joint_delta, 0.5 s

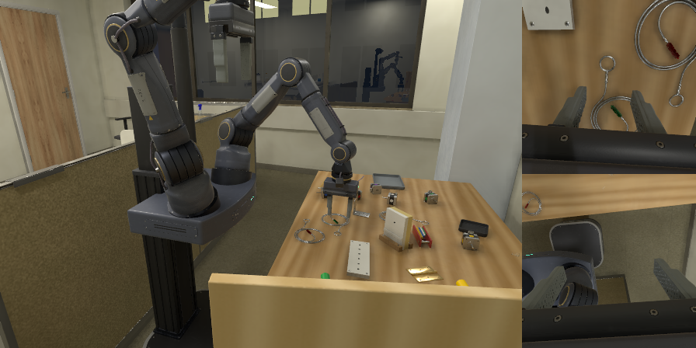R joints 41 -9 38 70 -16 115 -10, 299 -332 547, 0 0 -100, 0 -100 0, 110. L joints -26 54 -21 95 -4 38 101, 488 103 70, 0 0 -100, -100 8 0, 55. Torso joints 512. Base. Camera 563 -948 563, -31 90 -32, 95 32 -2

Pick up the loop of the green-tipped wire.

L503505499499502494502500 B500500500
